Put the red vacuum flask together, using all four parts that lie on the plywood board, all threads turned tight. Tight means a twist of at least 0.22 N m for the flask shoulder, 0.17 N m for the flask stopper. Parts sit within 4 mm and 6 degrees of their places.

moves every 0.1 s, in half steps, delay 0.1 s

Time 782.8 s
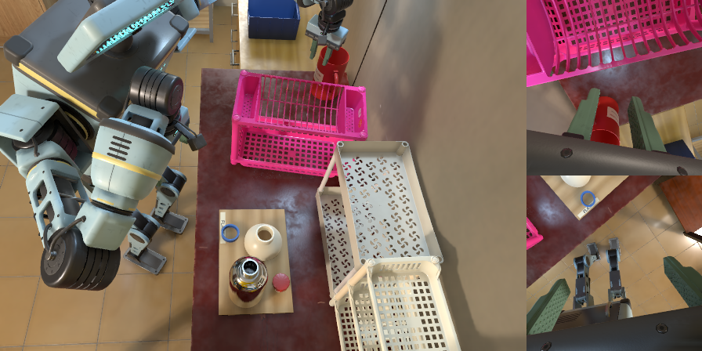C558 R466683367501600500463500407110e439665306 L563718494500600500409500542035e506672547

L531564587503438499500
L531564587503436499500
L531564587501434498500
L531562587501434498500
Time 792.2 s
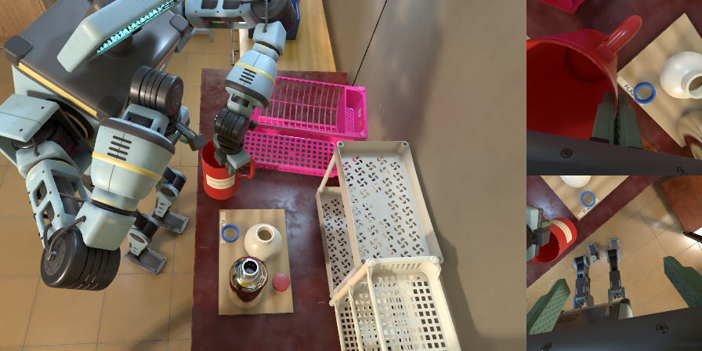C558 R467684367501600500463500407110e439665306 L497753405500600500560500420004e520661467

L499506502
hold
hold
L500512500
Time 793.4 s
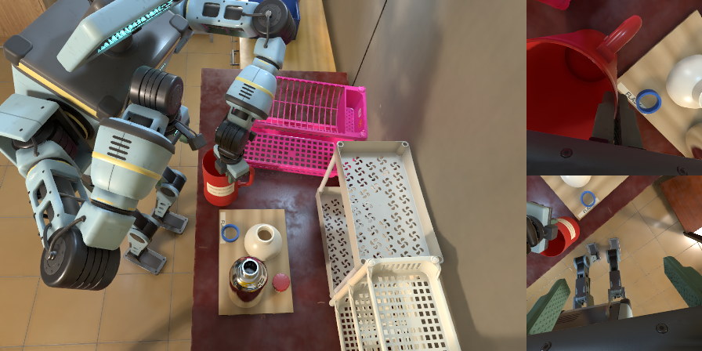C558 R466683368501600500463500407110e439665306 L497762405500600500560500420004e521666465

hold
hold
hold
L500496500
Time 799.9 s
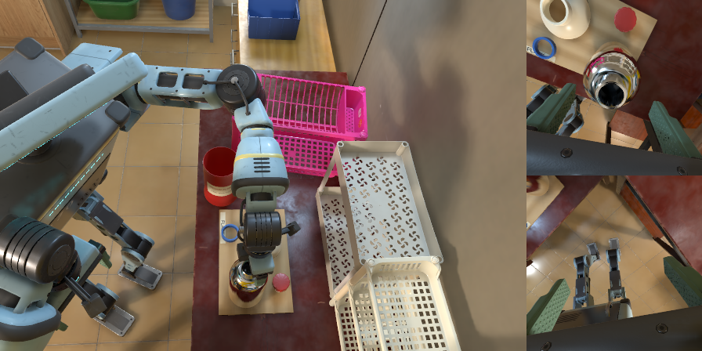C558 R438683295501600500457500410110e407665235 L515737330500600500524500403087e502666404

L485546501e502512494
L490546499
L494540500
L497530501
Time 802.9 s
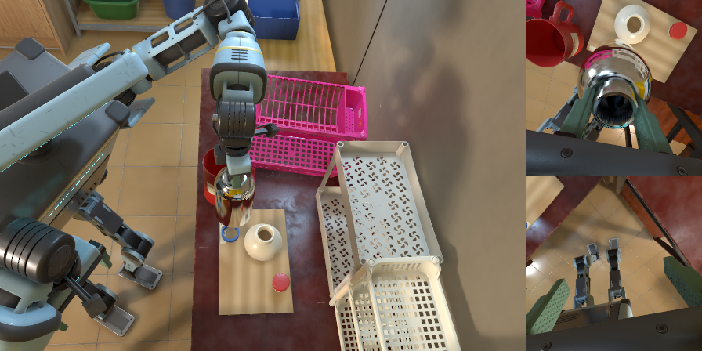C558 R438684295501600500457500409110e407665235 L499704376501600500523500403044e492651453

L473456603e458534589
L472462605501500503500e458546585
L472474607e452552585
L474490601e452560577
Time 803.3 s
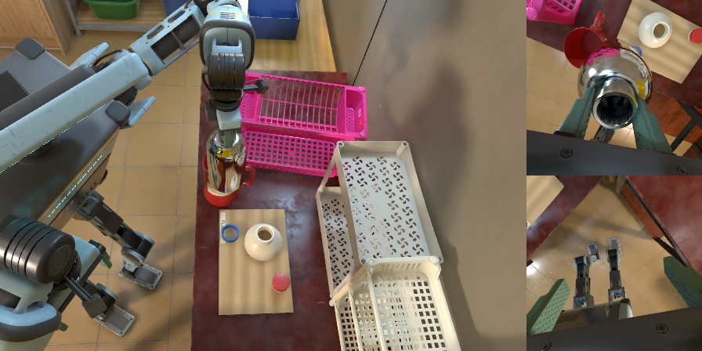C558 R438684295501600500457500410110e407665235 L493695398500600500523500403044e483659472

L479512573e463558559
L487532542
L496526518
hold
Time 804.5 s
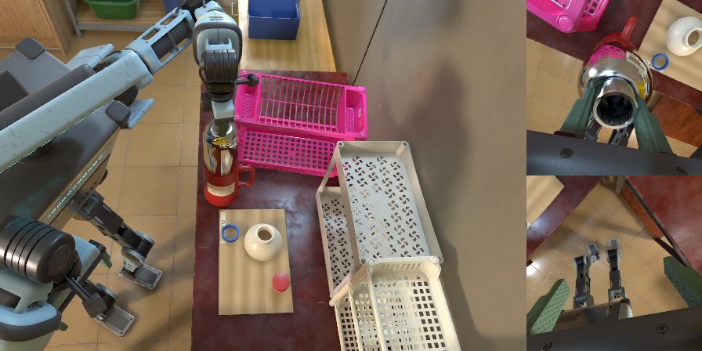C558 R438683295501600500457500410110e407665235 L489717416500600500524500403044e471679489

L500596500
L500596500
L497592501
L497584501
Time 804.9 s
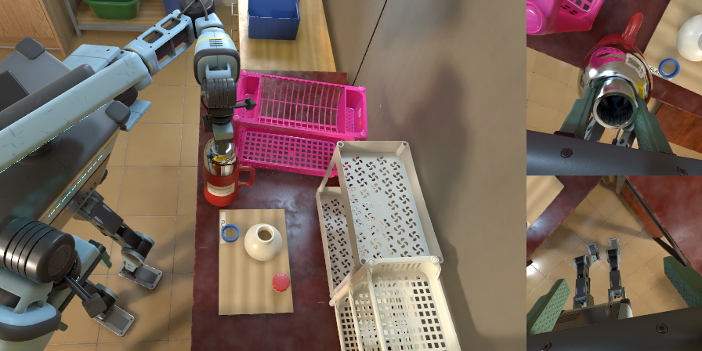C558 R438683295501600500457500410110e407665235 L489736416500600500524500403044e470683490

L500560500
L500538500
L500526500
L500520500
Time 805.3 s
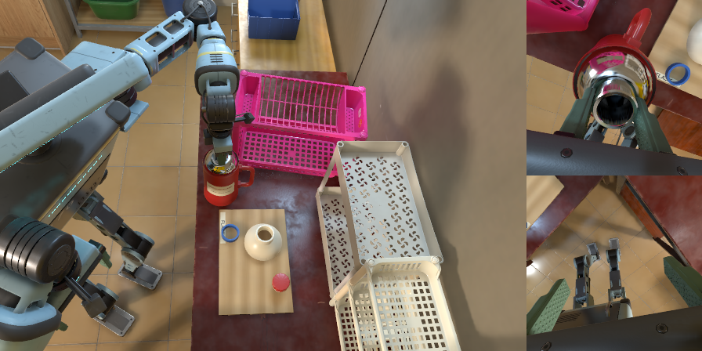C558 R438683295501600500457500410110e407665235 L489749416500600500524500403044e470686490

L500510500
hold
hold
L500504500
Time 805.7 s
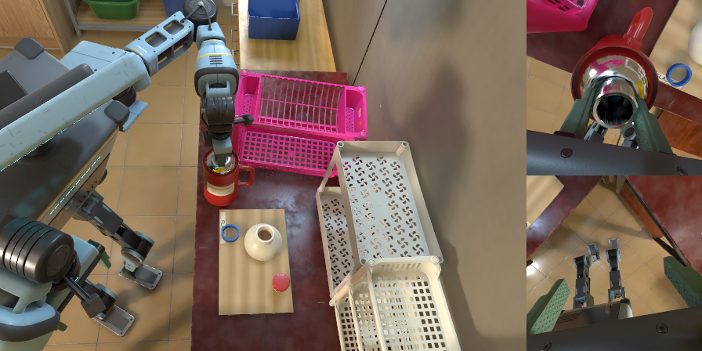C558 R438684295501600500457500409110e407665235 L489749416500600500524500403044e470686490

L499502502500500500540
L499500502500500500540
L500500500499500502540
hold
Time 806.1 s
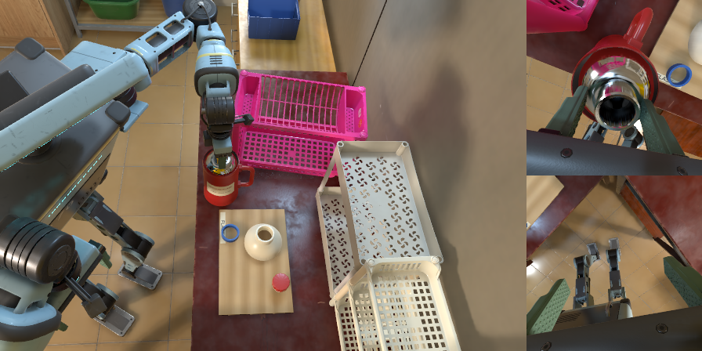C558 R438684295501600500457500410110e407665235 L489750416500600500524500403068e470686490

L500500500500500500500
hold
L498494499
L500472500
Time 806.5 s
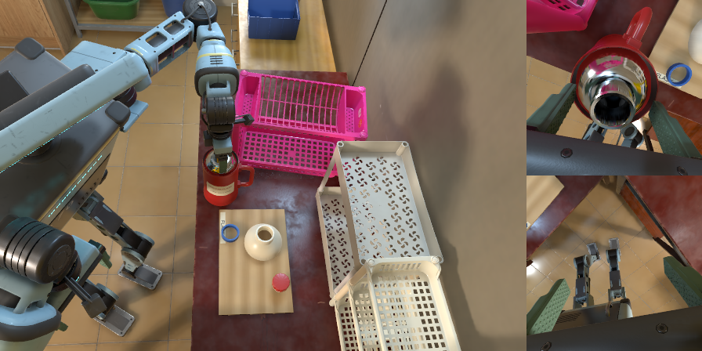C558 R438683295501600500457500410110e407665235 L489750416500600500524500403086e470686490

L502444494500502500500
L506422477500504500500
L510418453500506500500
L518448424500508500500
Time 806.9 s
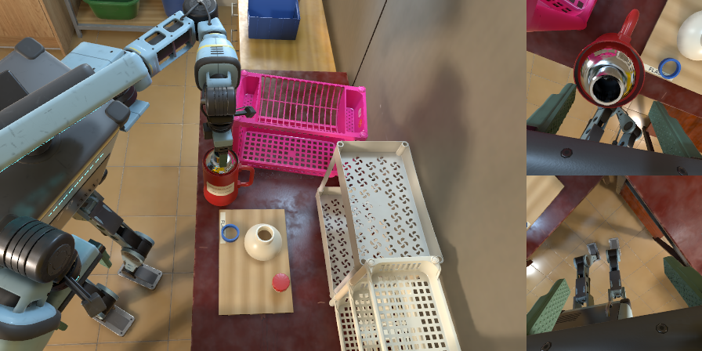C558 R438683296501600500457500409110e407665235 L490736413500600500522500402086e472684489

L523486402500508500500
L525522398500506500500e582450399
L523546402500506500500e568458401
L520566418500506500500
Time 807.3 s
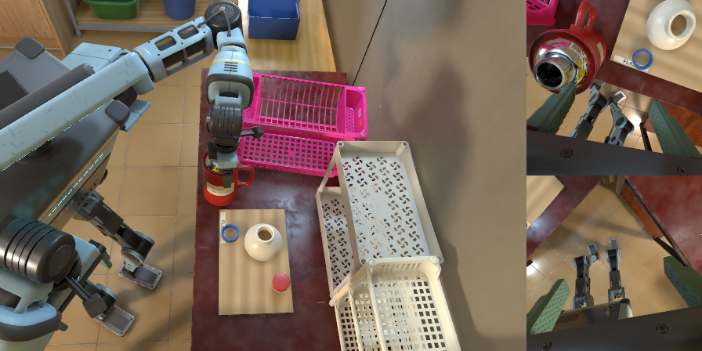C558 R438683295501600500457500409110e407665235 L495736390500600500516500401086e492673466

L513588432500506500500
L511598449498506499500
L508608465498506499500e525544452
L507612479498504499500e518546460
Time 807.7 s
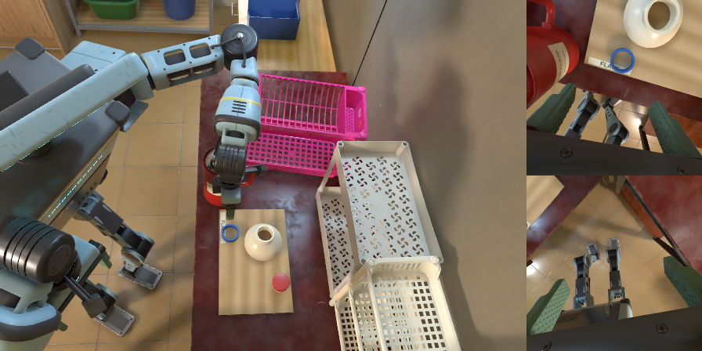C558 R438683295501600500457500410110e407665235 L498754378499600501512501401086e499678454

L505614487498504499500e513550469
L502614494498506499500e509556469
L500608500501506498500e505556472
L499590502501504498500e503548480
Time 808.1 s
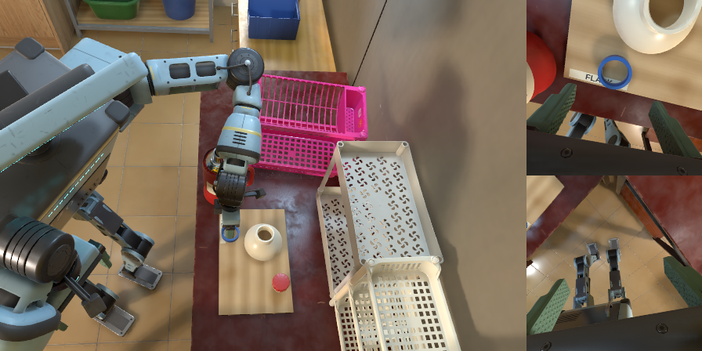C558 R438683295501600500457500410110e407665235 L499781376500600501508501400086e503692444

L499564502498502499500e500534487
L499534502498502499500
L499512502
hold
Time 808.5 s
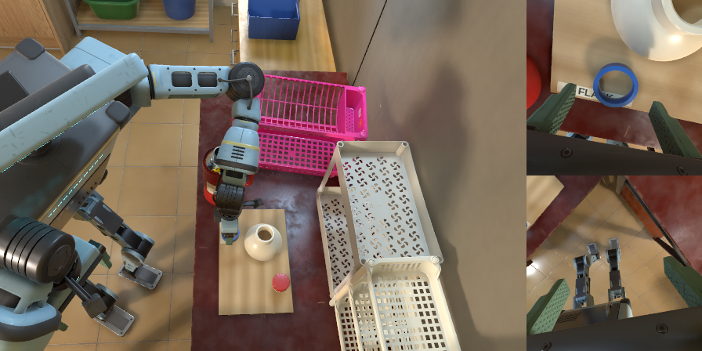C558 R438683295501600500457500410110e407665235 L498790376500600500506500400086e503697442

hold
L504520499
L507542498
L504546499
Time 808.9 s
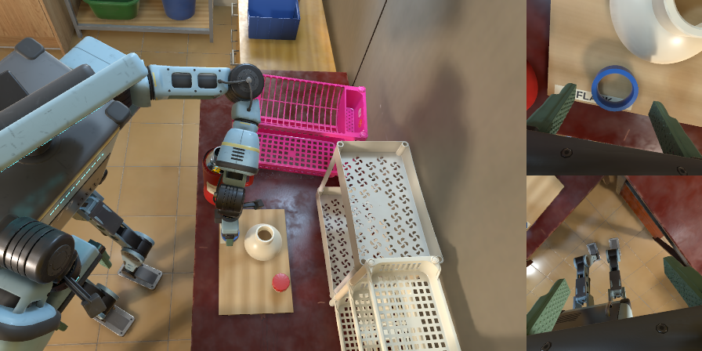C558 R438683295501600500457500410110e407665235 L499795376500600500506500400086e503699441

L501534498
L500518500
hold
hold
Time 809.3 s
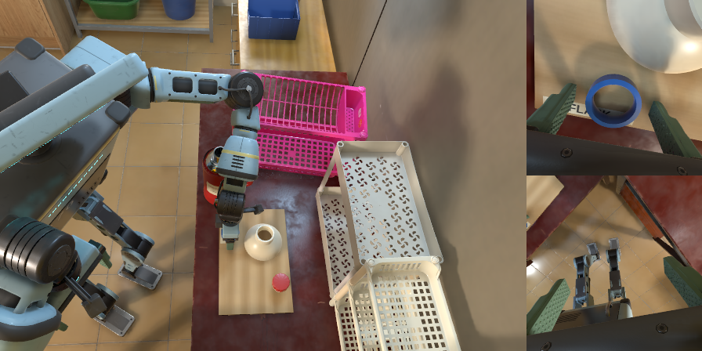C558 R438683295501600500457500410110e407665235 L499799375500600500506500400086e503702440

L500500500500500500460
L500500500500500500460
L500500500500500500460
L500500500500500500460
L500500500500500500460
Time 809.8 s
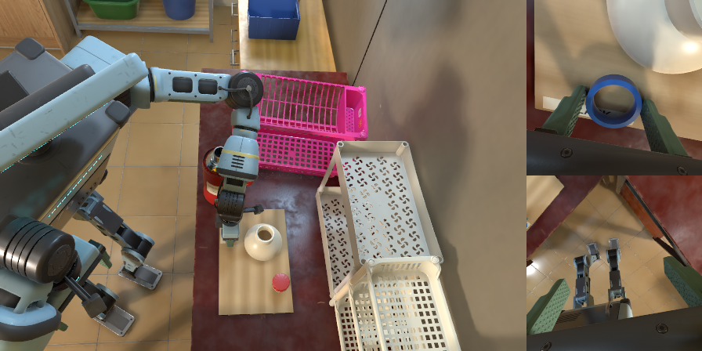C558 R438683295501600500457500410110e407665235 L499799375500600500506500400058e503702440

L500500500500500500490
L500498500500500500490
L500490500500500500490
L500478500
L500464500500498500500e502476507
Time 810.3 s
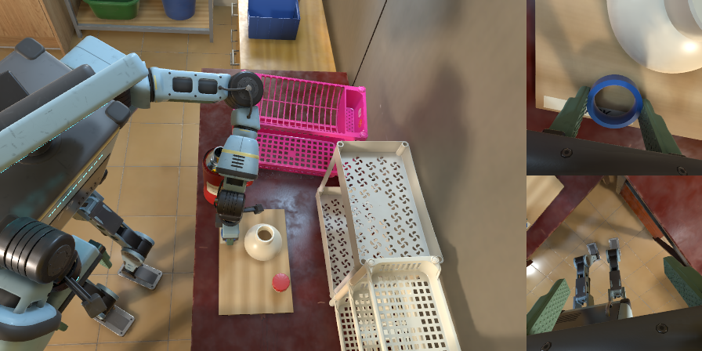C558 R438683295501600500457500410110e407665235 L499798375500600500506500400056e503701441

L500450500500496500500e503468510
L499428502500492500500e500460519
L499410504502490501500e498456525
L499400508500490500500e494448530
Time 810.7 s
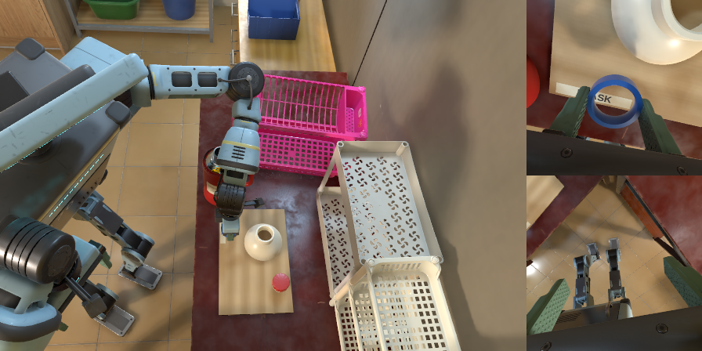C558 R438683295501600500457500410110e407665235 L499784376501600500511500401056e503692445

L495402515499490502500
L494400523499488502500
L493404532502488501500
L491406539502488501500
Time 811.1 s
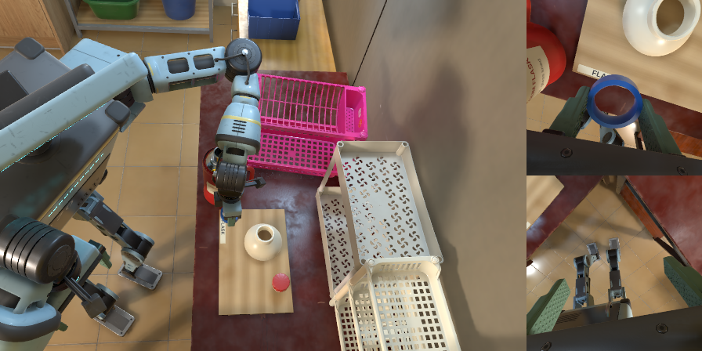C558 R438684295501600500457500410110e407665235 L498763380500600499519499402056e499683455

L487412549502488501500e468462563
L485420561500488500500e457470568
L482430570500486500500
L481440580501486503500
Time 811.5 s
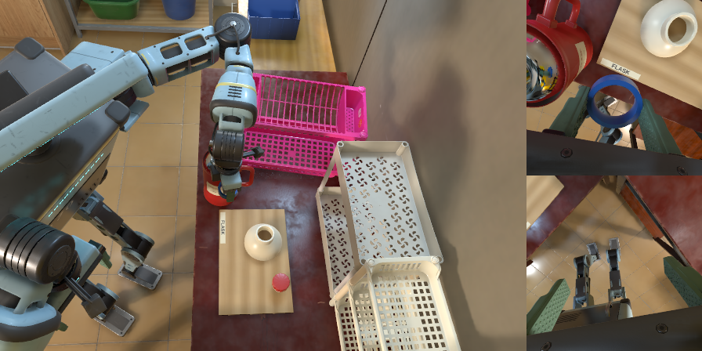C558 R438683295501600500457500410110e407665235 L495744391501600499528499404056e490677470

L479452586501488503500
L477470590502488501500
L479490586502488501500
L485514561500492500500
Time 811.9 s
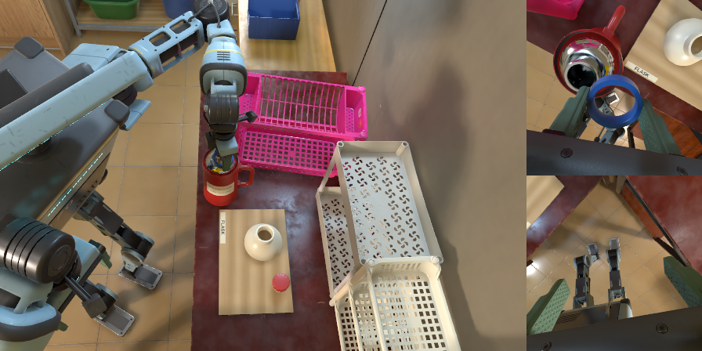C558 R438684295501600500457500409110e407665235 L490735410500600500537500407056e473682488

L494532530500496500500
L499526510502498501500
hold
L501502498
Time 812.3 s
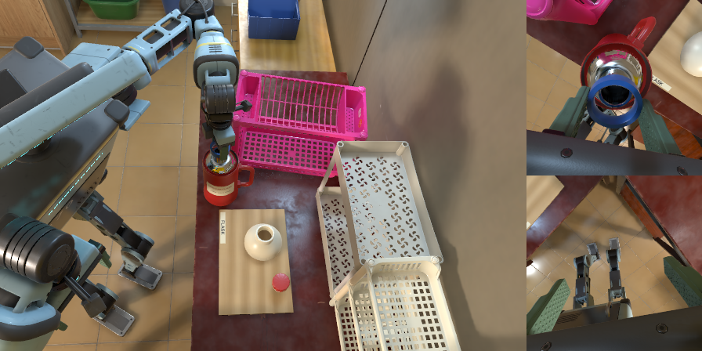C558 R438684295501600500457500410110e407665235 L489740416500600500540500408056e469684491

hold
L500504500
L504520501
L504538501
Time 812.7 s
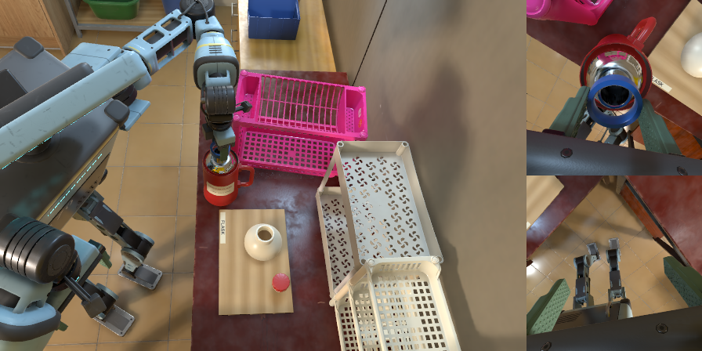C558 R438683295501600500457500410110e407665235 L489741416500600500540500408056e469684490

L502540501
L500532500
L500524500
L500520500
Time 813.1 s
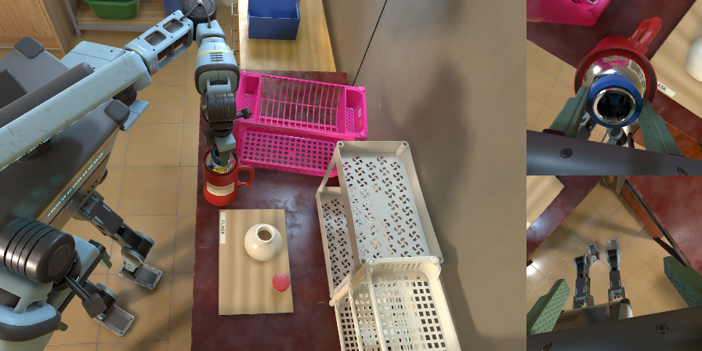C558 R438683295501600500457500410110e407665235 L489749416500600500540500408056e470686490

L500512500
hold
hold
L500506500
L500502500500500500530
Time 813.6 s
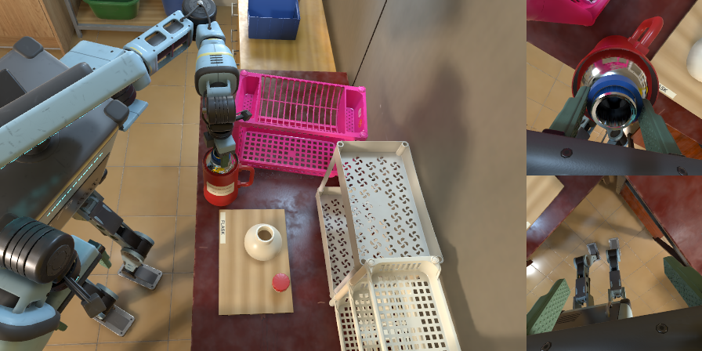C558 R438684295501600500457500409110e407665235 L489749416500600500540500408056e470686490

hold
L500500500
hold
R501502503 L500494500
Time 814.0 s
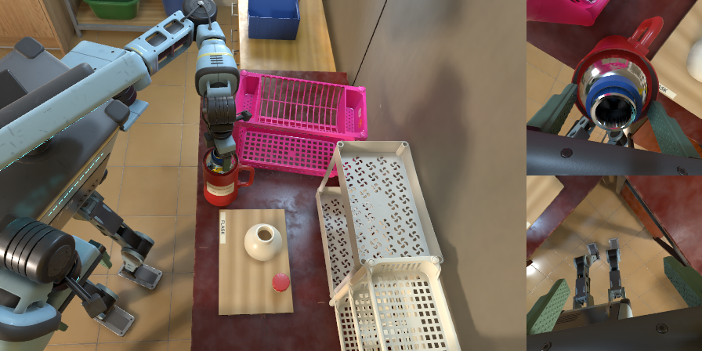C558 R438684295501600500457500410110e407665235 L489750416500600500540500408086e470686490

R509516518502492494500e500500500 L502474501
R517532536506484487500e499496502 L503452497500498500500
R527546556508478482500e504492506 L515434480500494500500
R535558569510472478500e518502510 L531428460500490500500e546464465
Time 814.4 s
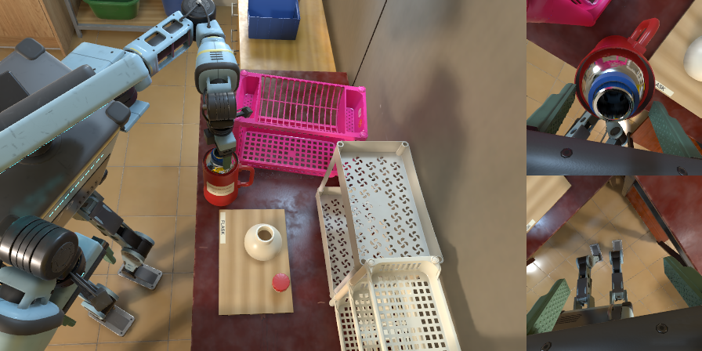C558 R440687299505600502463504407110e407665235 L490744416500600500540500409086e469685490

R540566575510468476500 L544456439500486500500e563456446
R540564580512468472500 L558486425500482500500e574458428
R540568581512468472500 L559518421502480501500e574470422
R538564581511466474500e553564523 L559530421500480500500
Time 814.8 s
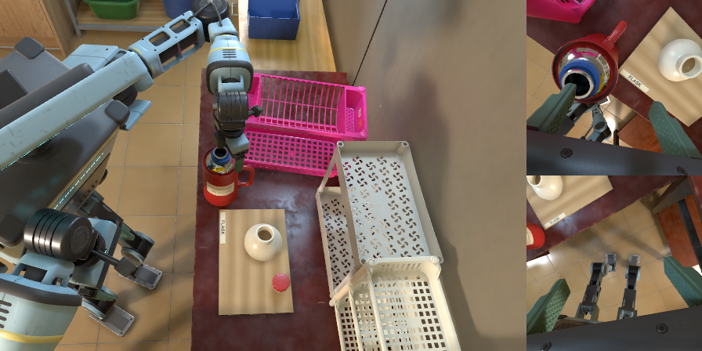C558 R449702317523596513489516402110e417671240 L501735402500600500551500414086e486676475

R537564583513466475500 L558538423498480499500
R539564583514468473500 L555546426499480497500
R537564583512468472500 L554554430501480498500
R535564582512468472500 L551562433500480500500
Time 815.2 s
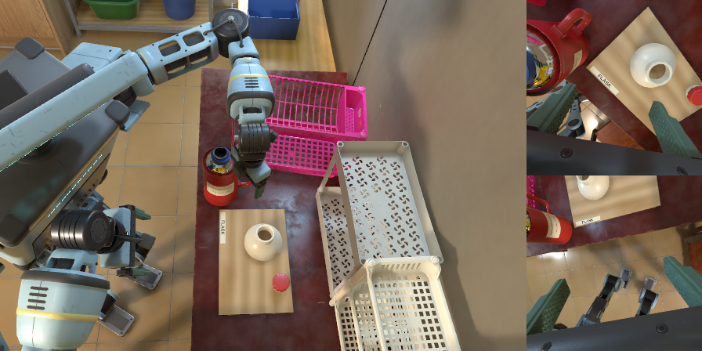C558 R457716335536589528517523404110e427685246 L513743385500600500564500423086e498676457

R534562584514466473500 L546570440498480499500
R536562585513466475500 L542578447499480497500e525528433
R537562583511468474500 L533586459499480497500
R535562582512468472500 L523590470499482497500
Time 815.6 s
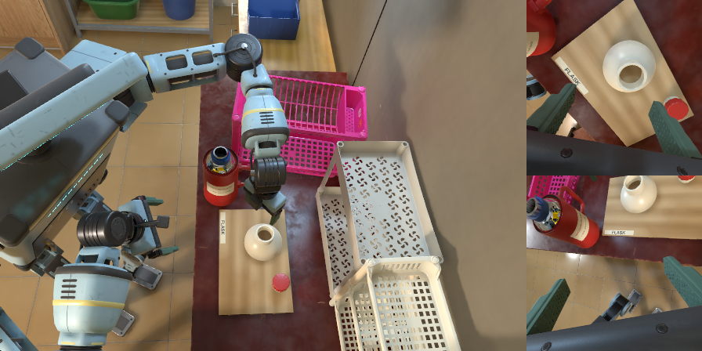C558 R465730353543578545545525414110e433701254 L523759373500600500575500433086e504682442

R534562584514468473500 L512578485501486498500
R534562584514468473500 L504556495500492500500
R533560583512468472500 L503530499498496499500
R533560581511468474500
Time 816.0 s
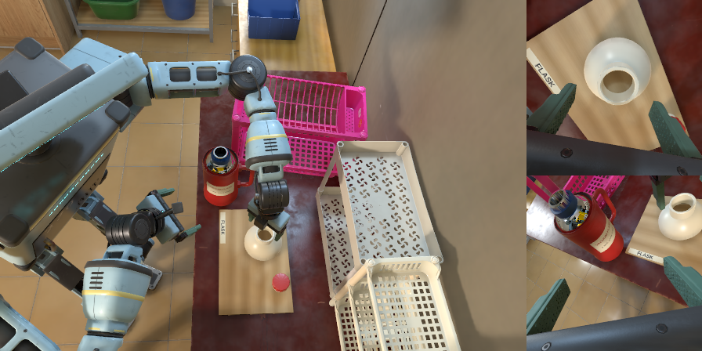C558 R472743371544565562569520430110e435714263 L525774370500600500580501440086e505689437

R533560581511468474500e515538550
R533560581513470475500e517530555
R531560581513470475500
R531556576511470474500
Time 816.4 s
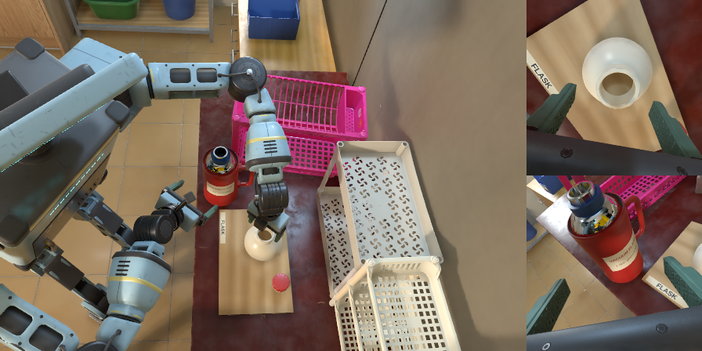C558 R479756389538552576586510450110e438721275 L525774369500600500581500441086e505689438

R525544562509476480500
R519530543505484485500
R509516522503492492500
hold
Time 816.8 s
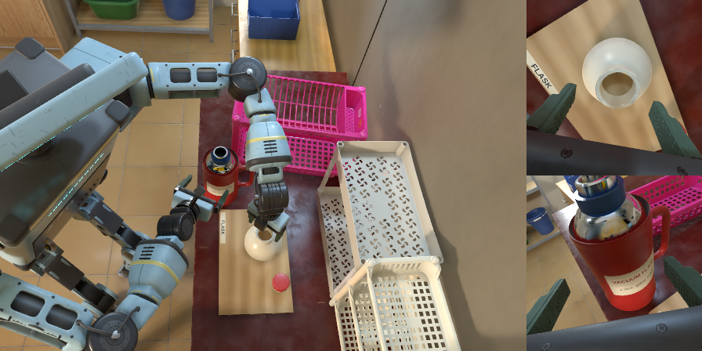C558 R483764400532543584593501464110e442721283 L525774370500600500581500441086e505689438

R502500501
hold
R504502501 L500504500
R511506510 L503516499
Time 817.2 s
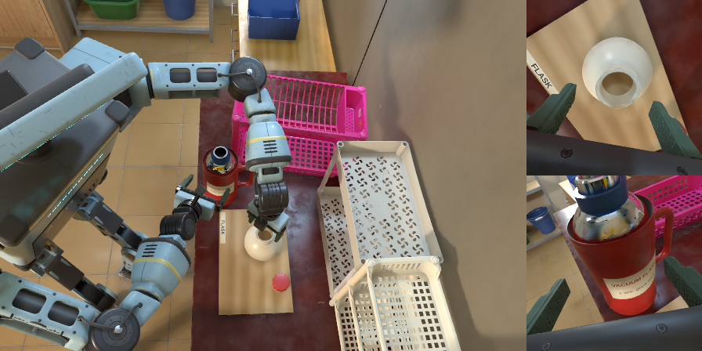C558 R484765401531542585594500465110e442720284 L525774369500600500581500441086e505689438

R522512522 L504530499
R523516531 L506538500
R519518536 L504540499
R512516532 L500534500
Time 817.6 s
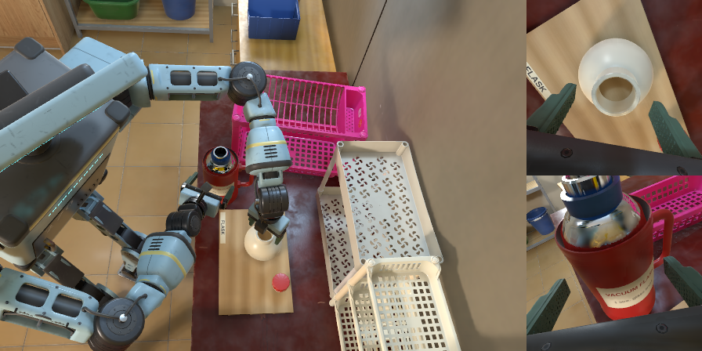C558 R487767405531542585594500465110e444719290 L526779369500600500581500441086e505692436

R509512524 L500524500e501506490
R508510520 L500512500
R507508515
R503504510
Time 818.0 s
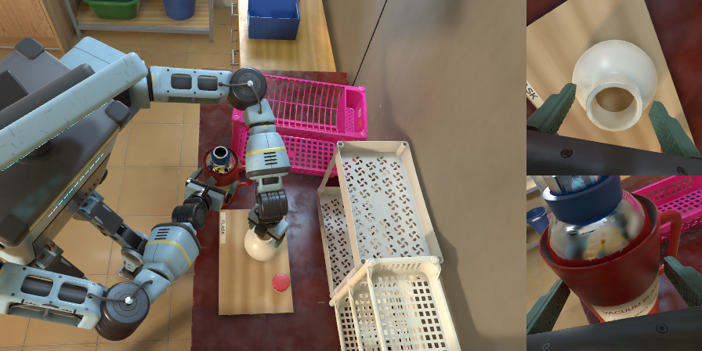C558 R490770411531542585594500465110e446720298 L526785369500600500581500441086e505694434

R501502503
L500502500
R500500500500500500460 L500502500500500500460
R500500500500500500460 L500500500500500500460
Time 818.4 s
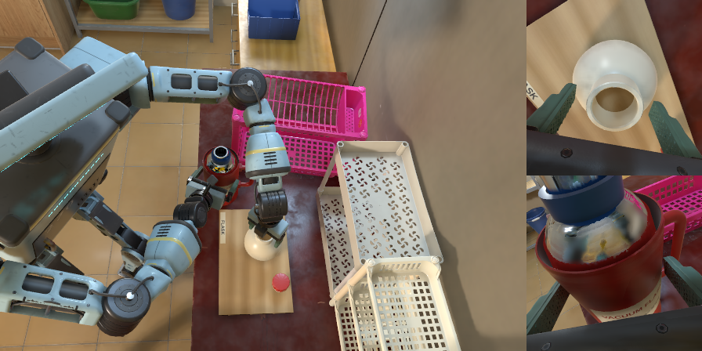C558 R490771412531542585594500465110e446720299 L526785369500600500581500441086e505694434

R500500500500500500460 L500500500500500500460
R500500500500500500490 L500500500500500500460
R500500500500500500490 L500500500500500500490
R500500500500500500490 L500500500500500500490
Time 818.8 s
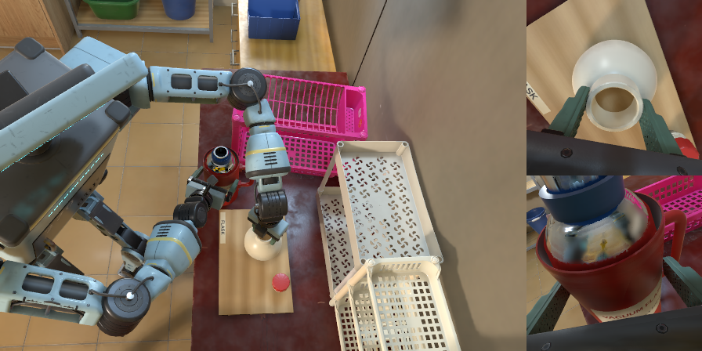C558 R490771412531542585594500465108e446720299 L526785369500600500581500441057e505694434

L500498500500500500490
L500488500
L500476500
L500462500500498500500
L500446500500494500500
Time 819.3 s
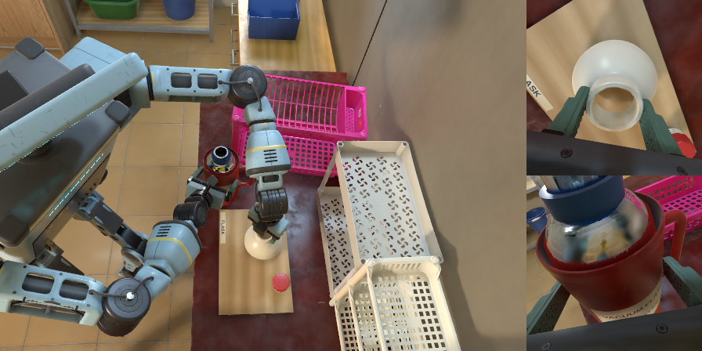C558 R490771412531542585594500465108e446720299 L526782369500600500581500441057e505693435

L501420498500492500500
L501402498500490500500
L499396502502488501500
L495394507502486501500e493446521
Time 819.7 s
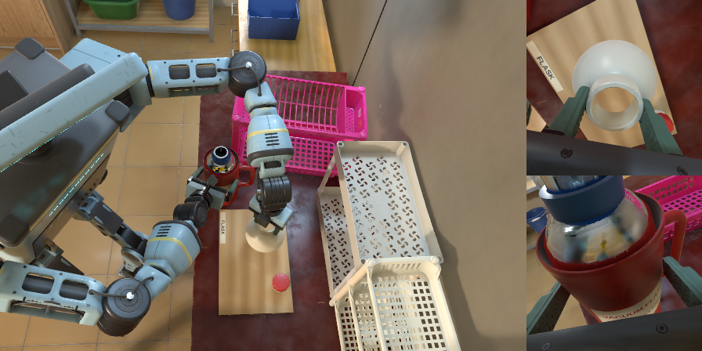C558 R490771412531542585594500465108e446720299 L526764369500600500584499446057e505686439

L491394514500486500500e490444524
L485396520500486500500
L474404531499486502500
L465414545499484502500
